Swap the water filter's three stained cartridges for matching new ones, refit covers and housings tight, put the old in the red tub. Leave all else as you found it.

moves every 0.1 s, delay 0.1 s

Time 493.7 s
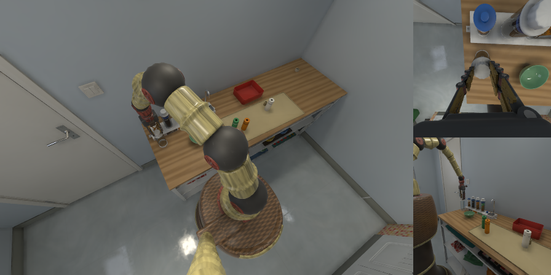C562 R417717376500600500582500557039e472572326

R502500499
hold
hold
hold
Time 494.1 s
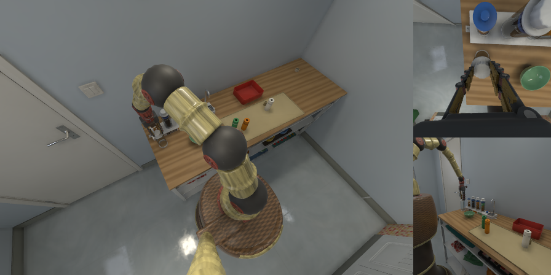C562 R416718376500600500582500557047e471573326

Re496500504
hold
hold
hold
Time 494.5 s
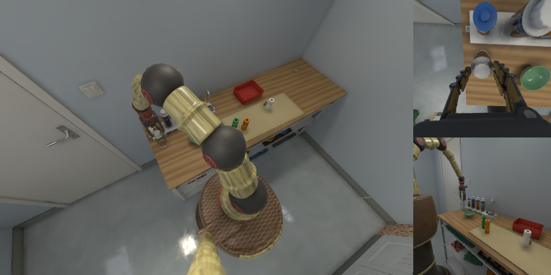C562 R417717376500600500582500557060e471572327

hold
R501494500500500500506
R501488500
R501480500
R501475501
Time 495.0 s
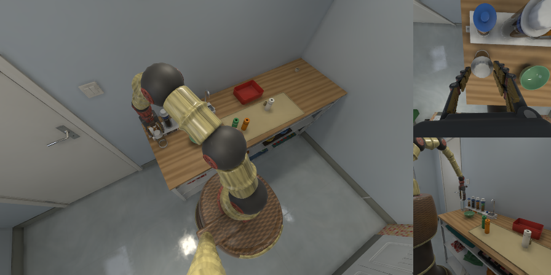C562 R417715376500600500582500557060e473570325

R497473509
R492476518500501500500
R485481531500502500500
R480488539500502500500
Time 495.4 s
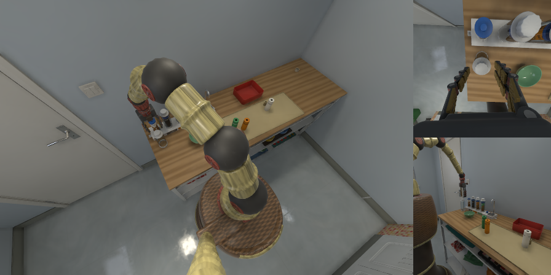C562 R413704382500600501583500556066e472569328

R479499541500502500500
R481508537500502501500
R487515525
R493518514501501501500
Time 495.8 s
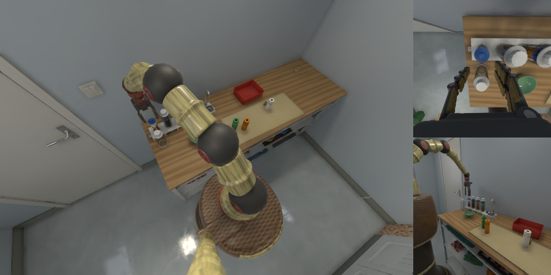C562 R404706398500600500585500553066e468581335

R499522504
R501523500
R502519498
R501512499
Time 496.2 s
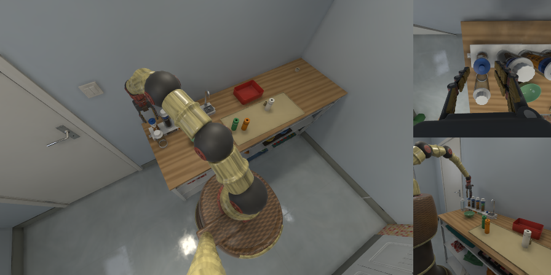C562 R403716401500600500585500553066e466588338

R501505499
hold
hold
R502497500500500500460
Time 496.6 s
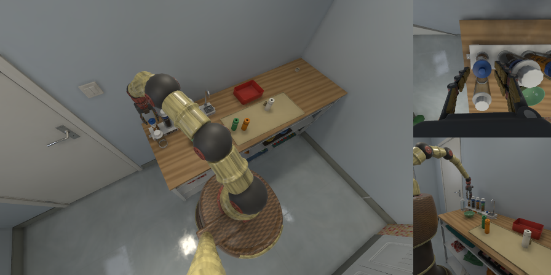C562 R403718400500600500585500553066e465589338

R502498500500500500460
R501498500500500500460
hold
hold
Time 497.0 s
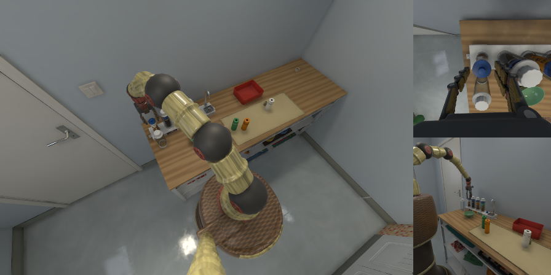C562 R403718401500600500585500553063e465589338

R502498499500500500460
R502498499500500500460
R502498499500500500490
R502498499500500500490
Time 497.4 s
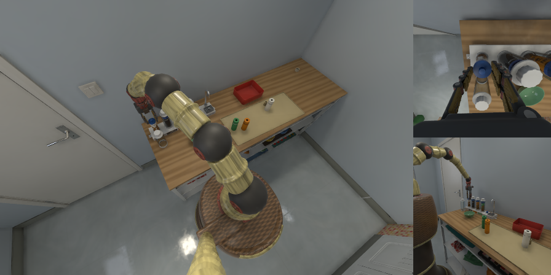C562 R403718401500600500585500553048e465589338

R502498499500500500490
hold
hold
hold
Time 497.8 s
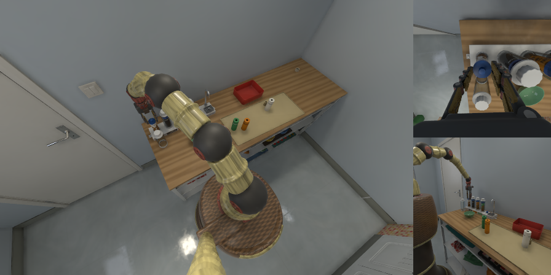C562 R403718401500600500585500553047e465589338

hold
R501494500
R501488499
R502480498
R505474494
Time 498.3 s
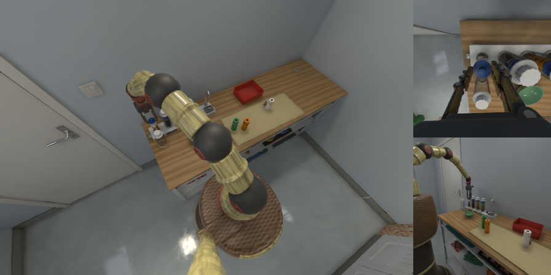C562 R403715400500600500585500553047e466587337

R512473487
R520475479
R531480474500500500500
R539485472500501500500
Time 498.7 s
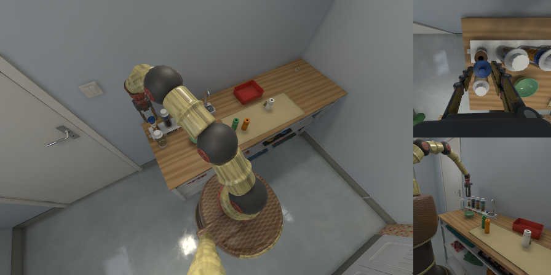C562 R409705394500600501585500553047e473573331

R546495475499502500500
R548503479499504499500
R547514483499504499500
R543522484500504499500
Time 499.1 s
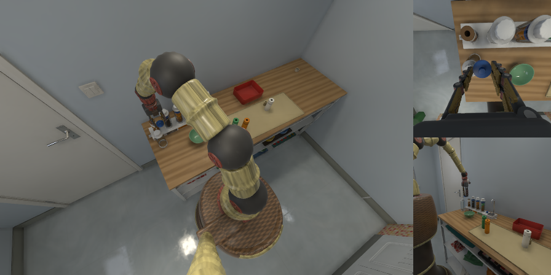C562 R427704384500600501587500549047e481563327

R538530483500503500500
R532535482500502500500
R526540482500502500500
R522543482
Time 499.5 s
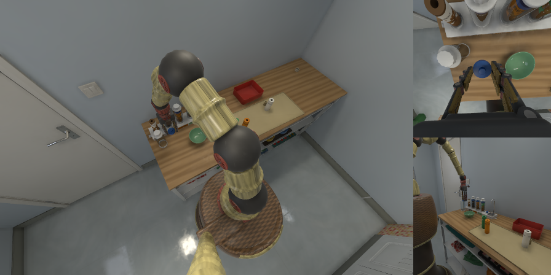C562 R442719377500600500589500546047e483567329

R517544481
R514544481
R510544482500499500500
R508543483
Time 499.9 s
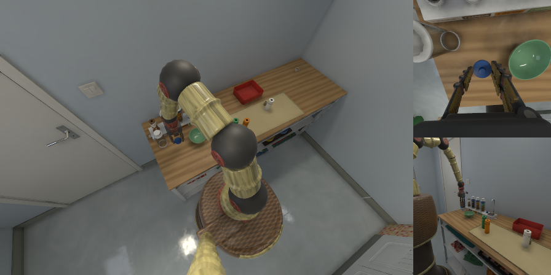C562 R449739369500600500589500545047e479578334

R505538488
R504530493
R502519497501499500500
R502511498501499500516
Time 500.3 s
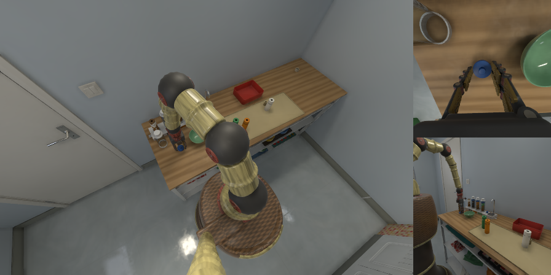C562 R451755365500600500589500546047e475589337

R501504500
R501500500
hold
hold
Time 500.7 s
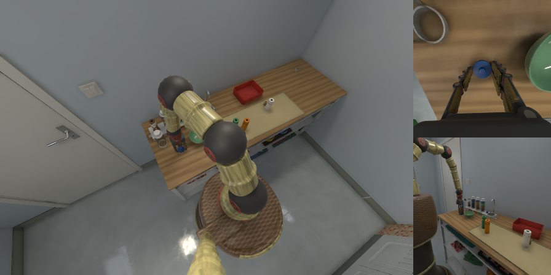C562 R451758365500600501589499547056e475590337

Re497500506
hold
hold
hold
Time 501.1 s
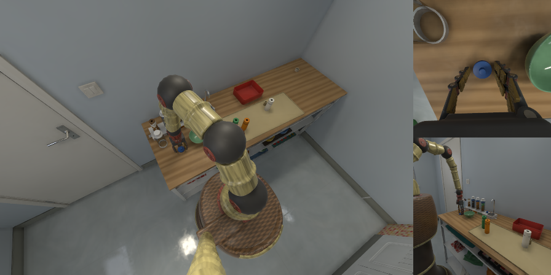C562 R451758365500600501589499547064e474590338

R502493499
R501487500
R501478501
R500470501
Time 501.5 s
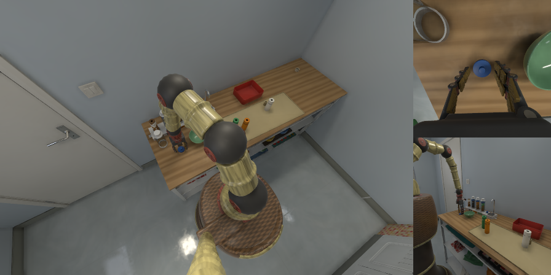C562 R451754365500600501589499547064e476585336

R499460505
R497454511499501500500
R494451516
R490450518
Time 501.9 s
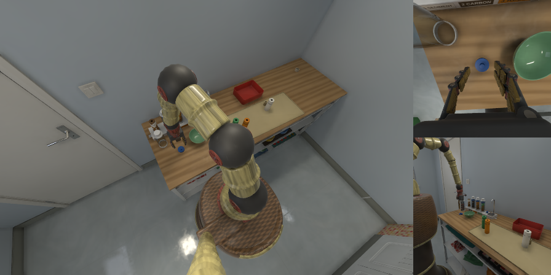C562 R449737368500600501589500546064e481572332

R486451519
R482452520500499500500
R477455519500498500500
R472459519500498500500
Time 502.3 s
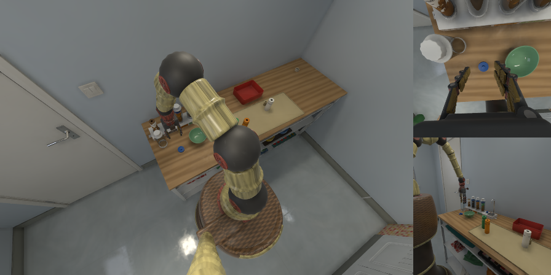C562 R442716377500600501589500546064e484563327

R465466518500497500500
R459474518500496500500
R454484517500495500500
R453494518500495500500
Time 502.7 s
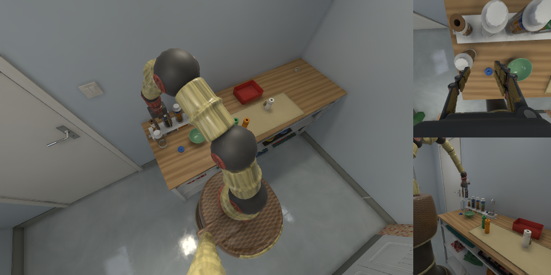C562 R425703385500600501586499551064e478565328

R455503521500496501500
R460509525
R471514526
R483517524
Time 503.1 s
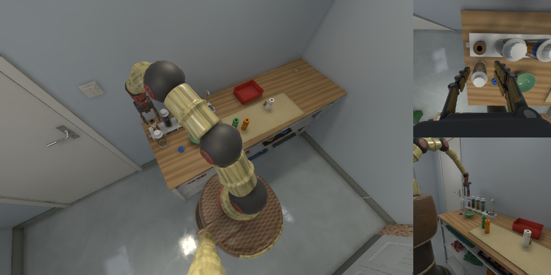C562 R406706395501600500584499555064e469579334

R493523516
R499529508
R502532502
R502530500
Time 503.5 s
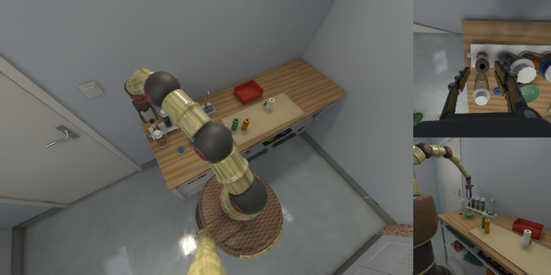C562 R403717400500600500584500555064e465590339

R502522499
R502513499
R502504499
R502500499
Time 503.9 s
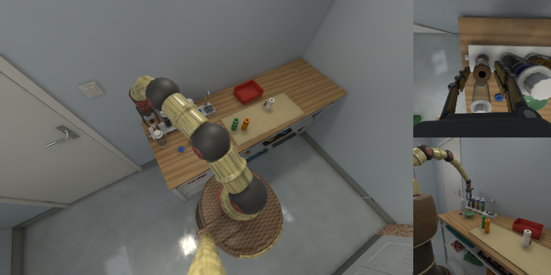C562 R403726400500600500584500555064e464594340

hold
R501498500500500500460
R501498500500500500460
R502498499500500500460
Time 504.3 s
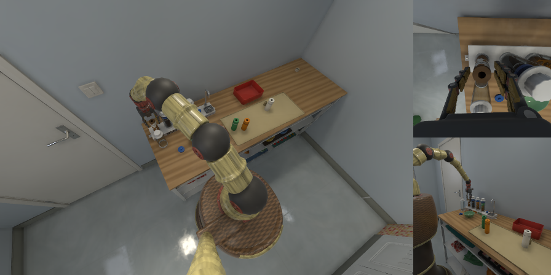C562 R403727401500600500584500555064e464595340

R502498499
hold
R501498499500500500460
R501498499500500500460
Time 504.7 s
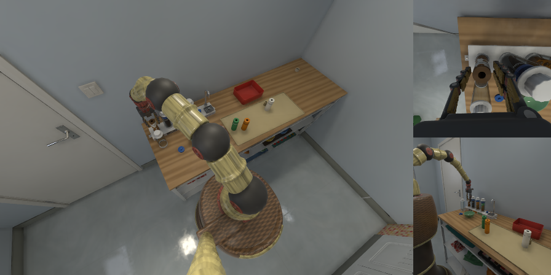C562 R403727401500600500584500555051e464595340

R502498500500500500460
R502498500500500500460
hold
hold
